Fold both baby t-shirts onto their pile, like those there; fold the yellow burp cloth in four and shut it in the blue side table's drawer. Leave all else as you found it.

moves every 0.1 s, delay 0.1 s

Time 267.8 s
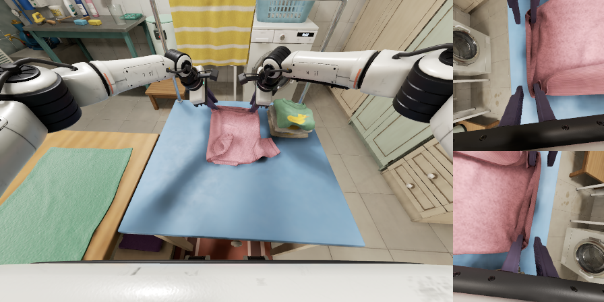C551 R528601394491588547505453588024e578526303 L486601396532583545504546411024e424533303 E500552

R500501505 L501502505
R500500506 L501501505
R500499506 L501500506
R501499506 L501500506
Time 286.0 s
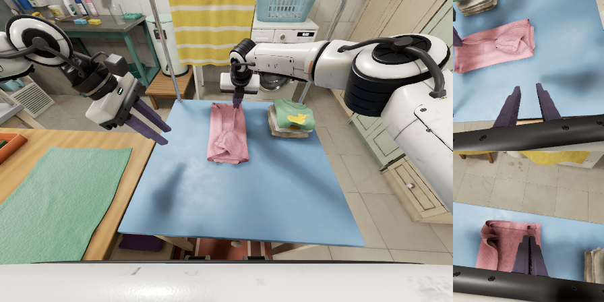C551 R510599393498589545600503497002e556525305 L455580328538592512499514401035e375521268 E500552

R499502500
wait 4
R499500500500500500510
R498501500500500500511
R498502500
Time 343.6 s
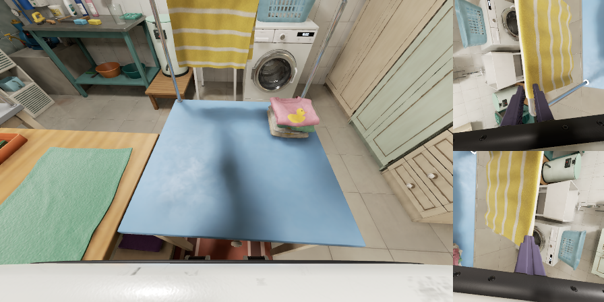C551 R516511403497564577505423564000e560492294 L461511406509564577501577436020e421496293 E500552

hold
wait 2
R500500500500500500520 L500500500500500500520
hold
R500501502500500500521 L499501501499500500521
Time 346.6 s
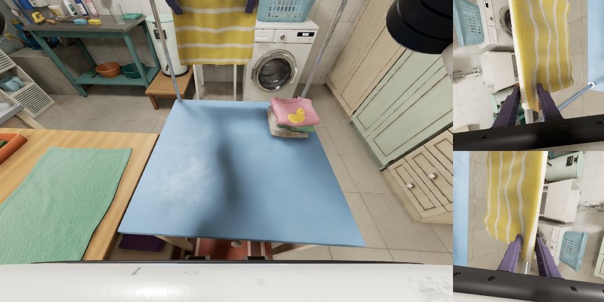C551 R516520413497564577505423564031e550500298 L461520415509564576501576436037e429502298 E500552

L500498501500500500495
R499500500500500500495
L499500500500500500495
R500499500500500500495
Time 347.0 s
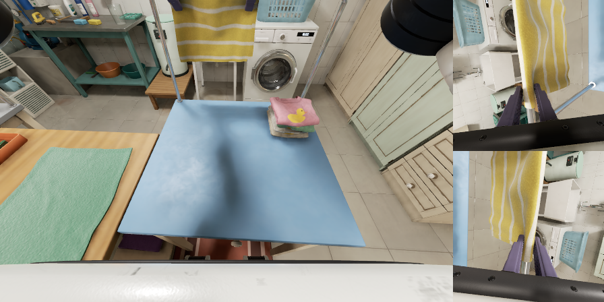C551 R516520414497564577505423564021e549501298 L461520416509564576501576435027e431502298 E500552

L500500500500500500495
hold
L500499501500500500495
R500499501500500501495
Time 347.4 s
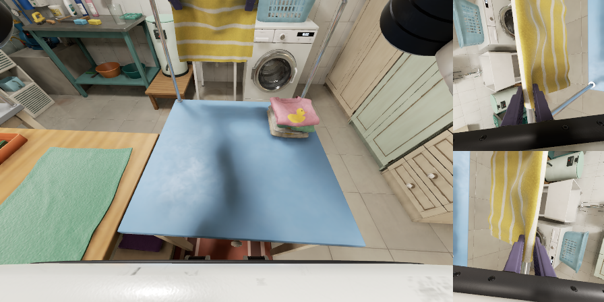C551 R516520414497564577505424564019e549501298 L461520416509564576500576435019e431502298 E500552

hold
hold
R501498501501501500500
hold
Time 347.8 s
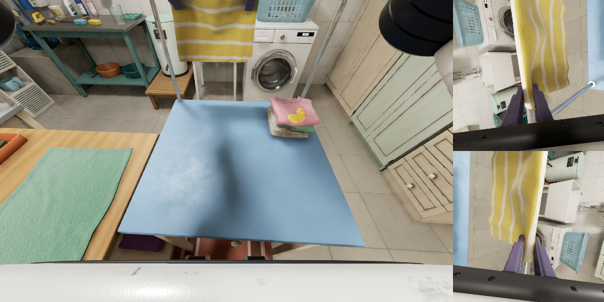C551 R516520414496565576505424565019e549501298 L461520416509565576500576435019e432502298 E500552

R500498500 L500498500
R500497499 L500497499
R500496497 L500496497
R500495496 L500495496
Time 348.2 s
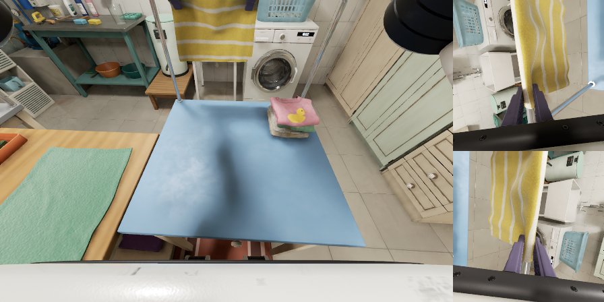C551 R516520413497564577505424564019e550500298 L461520415509565576500576435019e431502298 E500552

R500494495 L500493495
R500493494 L500492493
R500492493 L500491492
R500492492 L500491492
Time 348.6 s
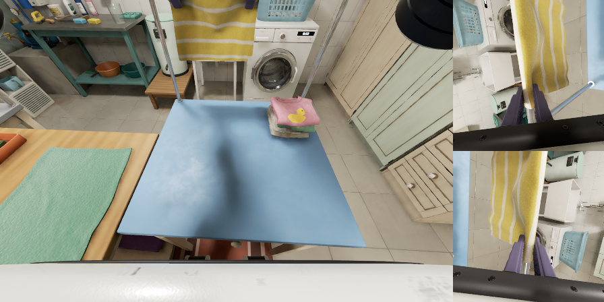C551 R516519412497564577505424564018e552499297 L461519414509565576500576435019e429501297 E500552

R500491492 L500492493
R500492493 L500492493
R500492493 L500492492
hold
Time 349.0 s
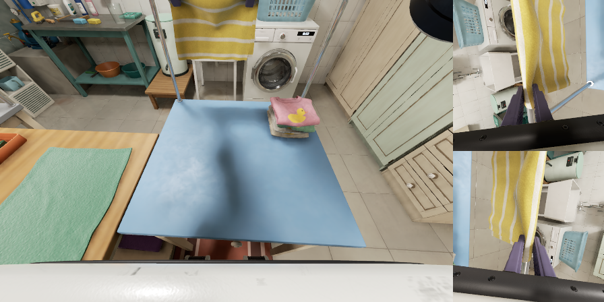C551 R516518410497564577505424564018e554497296 L461518413509565576500576435019e428500296 E500552

L500494495
hold
hold
hold
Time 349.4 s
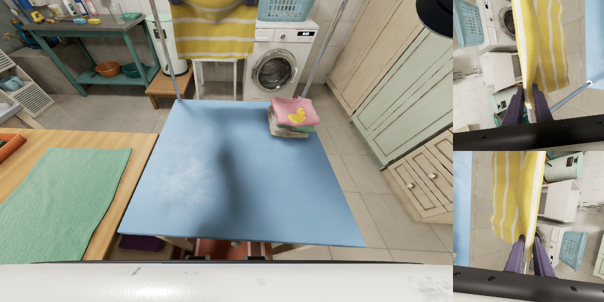C551 R516517410497564577505424564018e555497296 L461517412509565576500576435019e427500296 E500552

hold
hold
hold
hold
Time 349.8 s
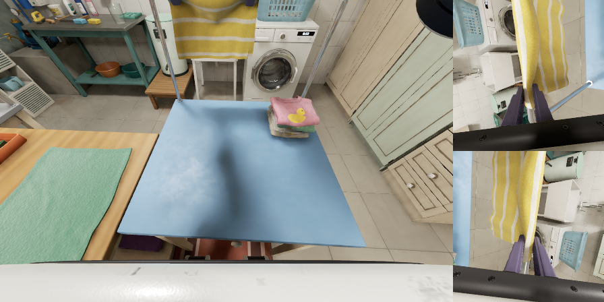C551 R516517410497564577505424564018e555497296 L461517412509565576500576435019e427500296 E500552

hold
hold
hold
hold
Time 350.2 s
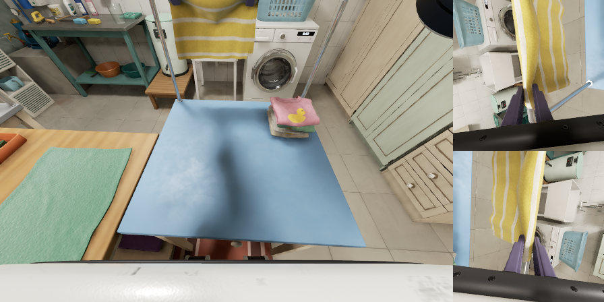C551 R516517410497564577505424564018e555497296 L461517412509565576500576435019e427500296 E500552

hold
R499494495 L500494495
R499493494 L500493494
R499493493 L500492493
R499492493 L500492493
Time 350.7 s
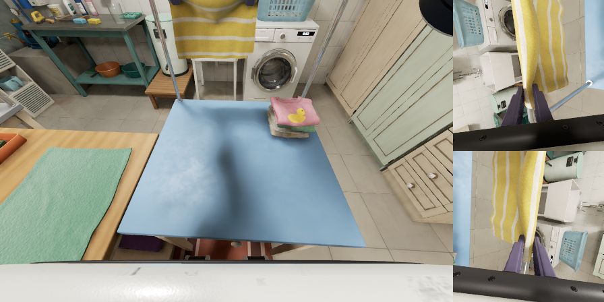C551 R516517409497564577505424564018e555497296 L461517412509565576500576435019e426500296 E500552

R499492493 L500492493
R500493493 L500492493
R500493493 L500492493
R500493493 L500492493
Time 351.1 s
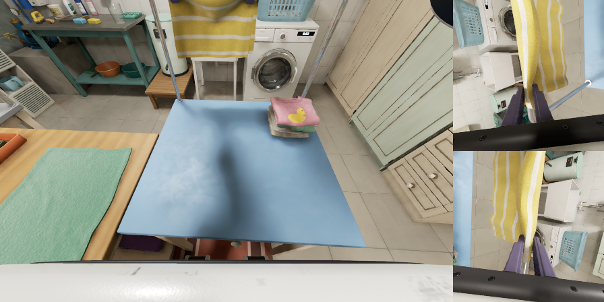C551 R516516408497564577505424564018e557495295 L461516410509565576500576435019e425499295 E500552

R500492493 L500492493
R499493493 L500492493
R499493494 L500493494
R500495496 L499495496501500500496
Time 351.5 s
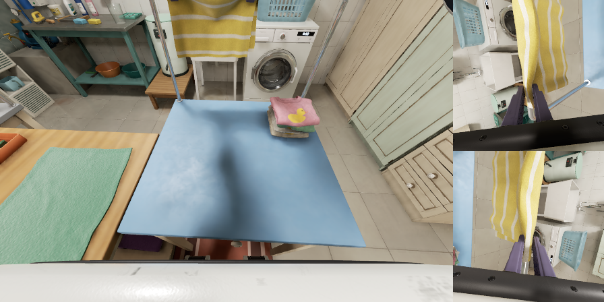C551 R516514407497564577505424564017e558494295 L461514409509565576500576435016e424498295 E500552

R500500499499500500496 L499501499500500500496
R500500499 L500500499
R500499498
R500499498500500500497 L500499498
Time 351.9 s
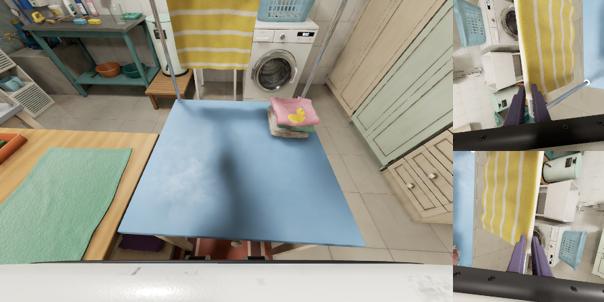C551 R516512405497564577505424564010e558493295 L461513408509564576501576436014e423497294 E500552

R500499499 L500499498500500500497
R500500499500500500497
L500500500500500500497
hold
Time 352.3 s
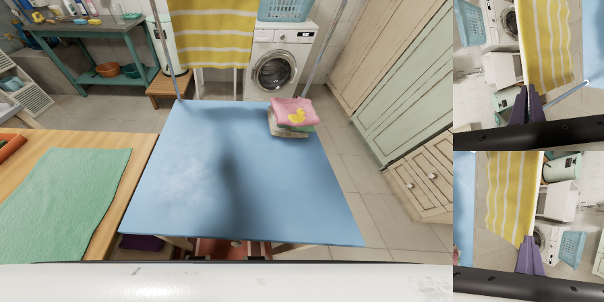C551 R516512405497564577505424564000e559493295 L461512407509564576500577436005e422497294 E500552

hold
hold
hold
hold
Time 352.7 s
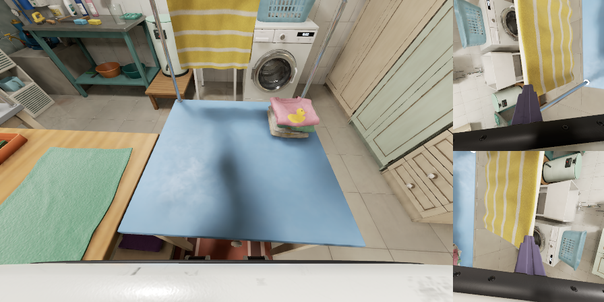C551 R516512405497564577505424564000e559493295 L460512407509564576501577436000e422497294 E500552

hold
hold
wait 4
R500500500500500500540 L500500500500500500540
R500500500500500500520 L499499500500500500520
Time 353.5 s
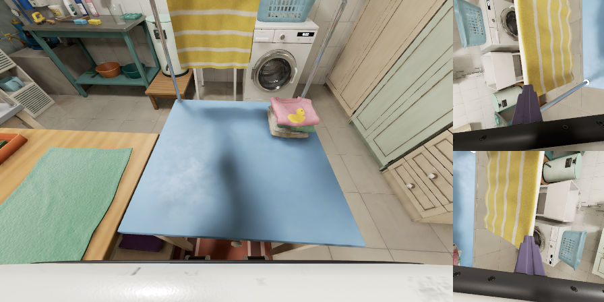C551 R516512405497564577505424564000e559493295 L461512407509564576501576436000e422497294 E500552

hold
hold
hold
hold
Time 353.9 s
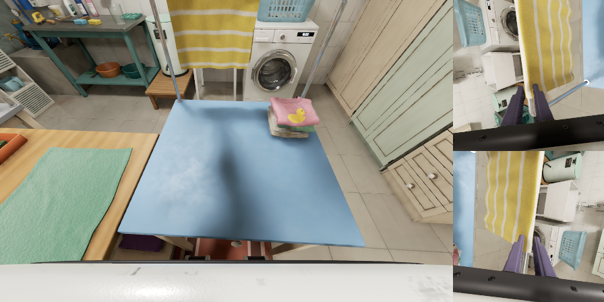C551 R516512405497564577505424564020e559493295 L460512407509564576501576436020e422497294 E500552

hold
R501499500500500500520 L500500500500500500520
hold
R501500500 L500501500
R500504503 L500504503
R500507507 L500507507
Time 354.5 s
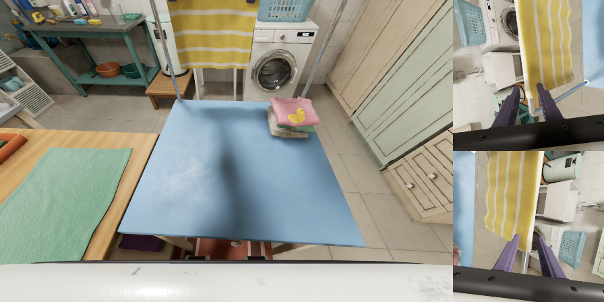C551 R516512405497564577505424564040e559493295 L460512407509564576501577436040e422497294 E500552

R500509509 L501509508
R501508508 L501509508
R500508508 L500508509
R500508509 L500508509
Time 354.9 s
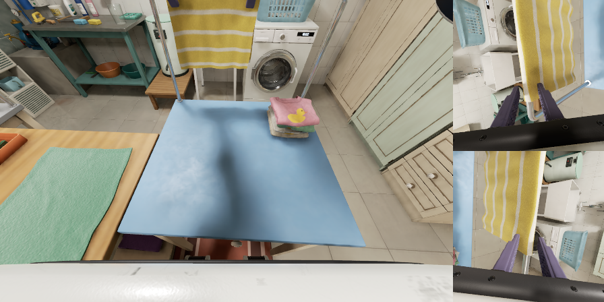C551 R516515408497564577505424564040e557496296 L460516410509564576500576435040e424499296 E500552

R500508510 L500508509
R500507509500500500497 L500507509500500500497
R500504506 L501503506
hold
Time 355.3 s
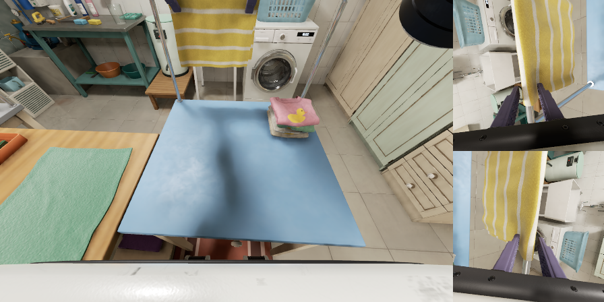C551 R517519412497565576505424565040e552499298 L460519414510564576500576435040e428502297 E500552

R500499500 L500499501
R501499500 L500499501
R501499501500500500497 L500499500500500500497
R500499500
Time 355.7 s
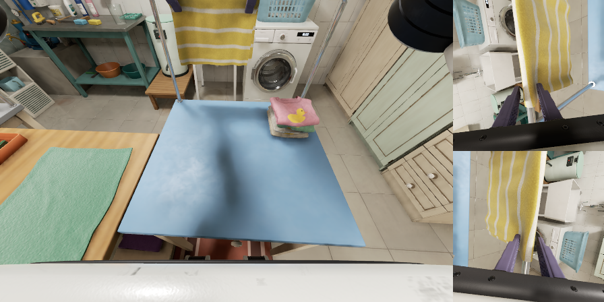C551 R517519413497564576505424564037e551500298 L461519415509564576500576435037e430502298 E500552

R499500499500500500497 L499499500500499500497
L500500500
R501500501500500500497 L501500500500500500497
hold
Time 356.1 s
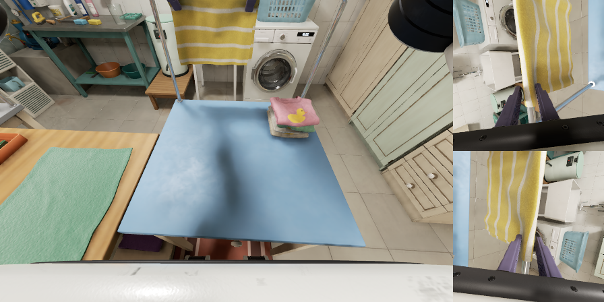C551 R517519413497564576505424564031e551500298 L461519415509564576501576435031e430502298 E500552

R499500500500500500497 L499500500500500500497
hold
R500500500500500500497 L500500500500500500497
hold
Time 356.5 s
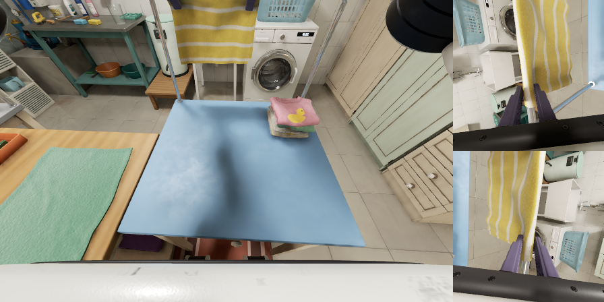C551 R517519413497564576506424564025e550500298 L461519415509564576501576435025e430502298 E500552

R500500500500500500497 L500500500500500500497
hold
R500499500501500500497 L500499501501500500497
hold
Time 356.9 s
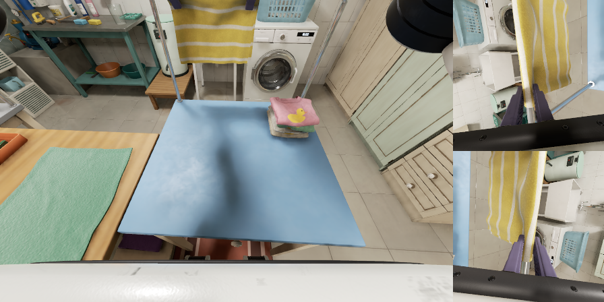C551 R517519413497565576505424565020e550500298 L461519415509565576501576435020e430502298 E500552

hold
hold
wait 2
R500498500 L500498500
R500497498 L500497498
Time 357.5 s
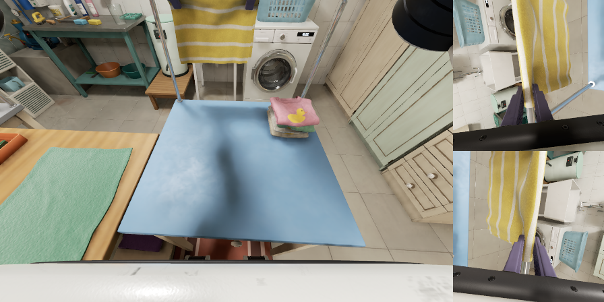C551 R516519413497564577505423564019e552500298 L461519415509564576500576436019e429502298 E500552

R500496497 L500496497
R501495496 L500495496
R500495495 L500494495
R500494495 L499494495
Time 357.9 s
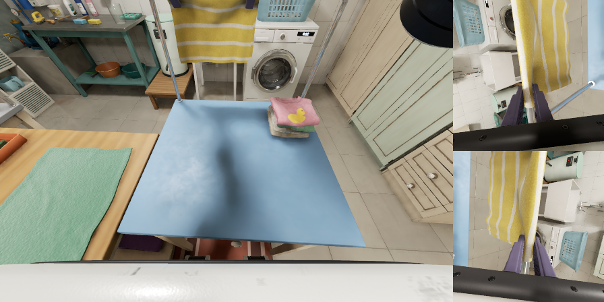C551 R517518412497564577505424564019e553498297 L461519414509564576500576436019e428501297 E500552

R500495495 L499494495
R500494495 L500494495
R500494495 L500494495
R500494495 L500494495
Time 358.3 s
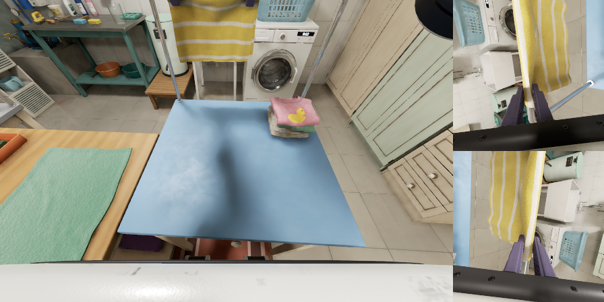C551 R517517410497564577505424564019e555497296 L460517412509564576500576436019e426500296 E500552

R500494495 L500494495
R500494495 L500494495
R500495496 L500493495
L500495497
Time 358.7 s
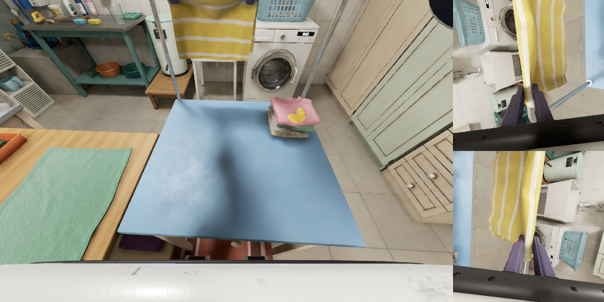C551 R516515408497564577505424564019e556496296 L460516411509564576500576435019e425499295 E500552

hold
hold
hold
hold
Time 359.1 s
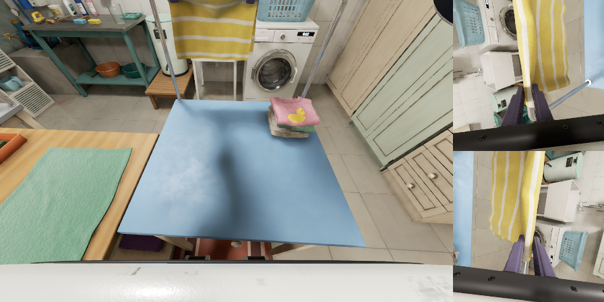C551 R516515408497564576505424564019e557495296 L460515410509564576500576435019e425499295 E500552

R500497499500500500491 L500497499501500499490
R500497499500500500491 L500497499501500499490
R500497499501500501491 L500496499501500499490
hold
